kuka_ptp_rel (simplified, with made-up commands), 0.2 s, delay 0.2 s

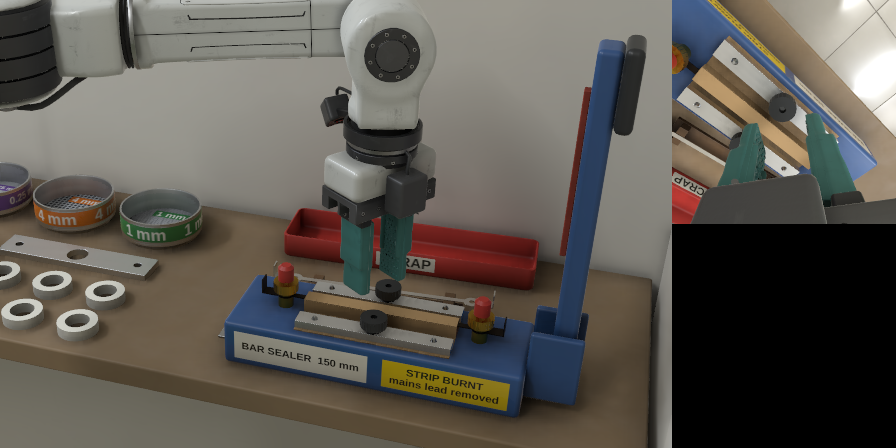R joints 3 89 88 78 -89 -92 55, 725 -383 127, -1 0 -100, -70 72 1, 34. Torso joints 304. Camera -92 -416 618, 88 8 -48, 10 -99 3

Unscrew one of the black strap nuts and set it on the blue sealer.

PTP_REL {A1 0.17, A2 1.12, A3 1.70, A4 -0.44, A5 -1.69, A6 1.33, A7 4.10}
SET_torso({t1 -13.9})
